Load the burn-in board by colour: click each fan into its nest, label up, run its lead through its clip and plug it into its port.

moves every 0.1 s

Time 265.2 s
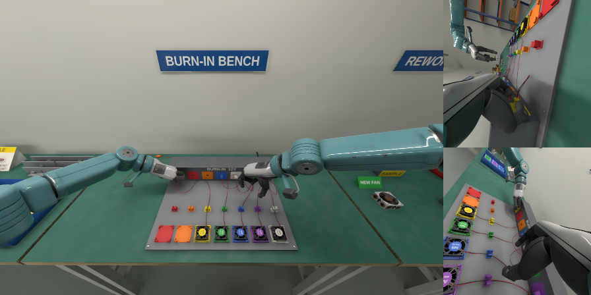C537 R526606328497600502418497558034t515513624i515580625m506544574e606530283 L455623358529581552406512533000t524461603i518442609m507455563e396565282 E500537

L499501504501493500500
L499501501500491500500
L500500498500492500500t498488494i504518488
Lt500496498i501507496
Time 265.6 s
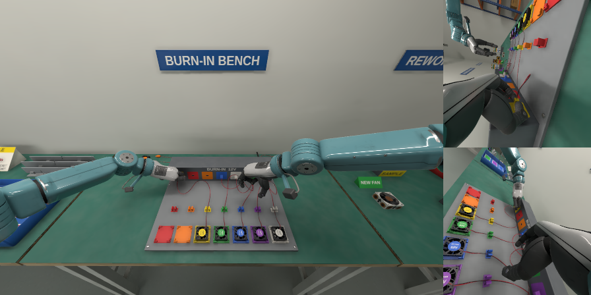C537 R526606328497600502418497558034t515513624i515580625m506544574e606529283 L455624357523580556403512522000t522461603i518442610m507455563e392564279 E500537

Lt501500500i500500499
Lt501501499i500499499
Lt501502499i500499499
Lt501502500i500499499
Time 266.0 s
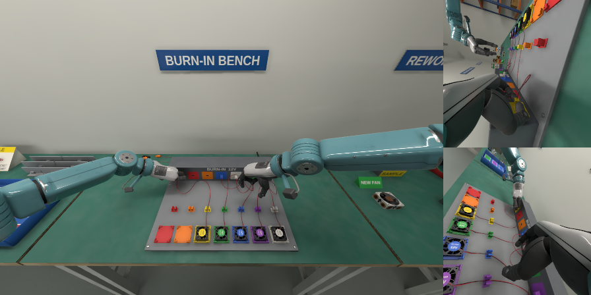C537 R526606328497600502418497558034t515513624i515580625m506544574e606529283 L455624357523580555403512522001t523463603i518439609m507455563e392564279 E500537

Lt501503501i500498500
Lt500503501i500498500
Lt500501500
Lt497501501i500498499m500501505
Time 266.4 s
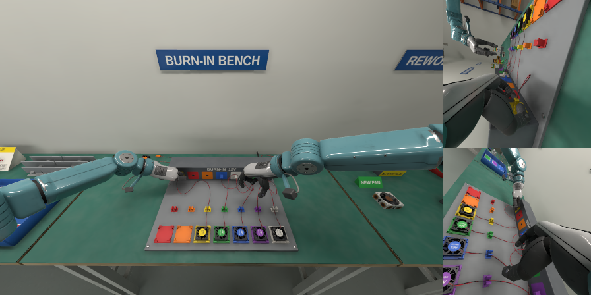C537 R526606328497600502418497558034t515513624i515580625m506544574e606529283 L455624357523580555403512522005t524466603i518437609m507455563e392564279 E500537

Lt496501502i500499499m500501506
Lt496502502i500500499m500500506
Lt497502502m500500506
Lt498502501m500501505
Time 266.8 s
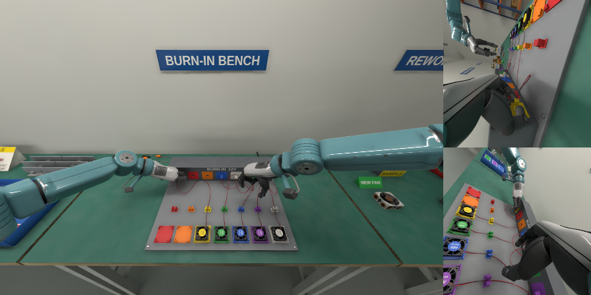C537 R526606328497600502418497558034t515513624i515580625m506544574e606529283 L455624357523580555403512522006t520468606i518437608m507456571e392564279 E500537

Lt498501501
L500500500500498500500t498501501
L500500496500494501500t498501501
L500499491500489502500t498501501
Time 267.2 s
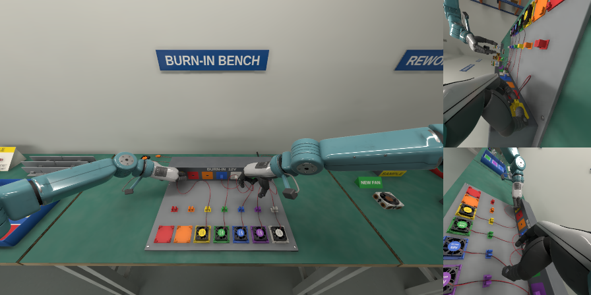C537 R526606328497600502418497558034t515513624i515580625m506544574e606529282 L455624356518580557402511516007t518468607i518437608m507457573e390563278 E500537

L500498487500486503500t499501500
L500497488501487503500m500500501
L500498492500492501500
hold
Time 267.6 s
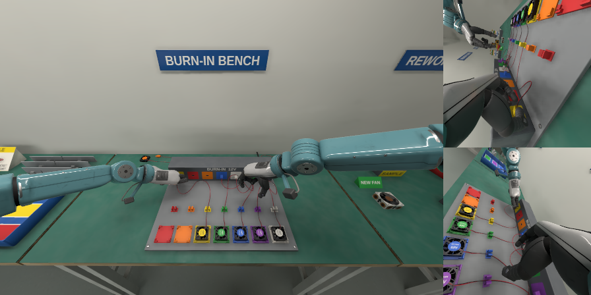C537 R526606328497600502418497558034t515513624i515580625m506544574e606529283 L454623352507580559400508501007t517469606i518437608m507457574e386555276 E500537

hold
Lt500497500i500503500
Lt501495500i501505500
Li501505500
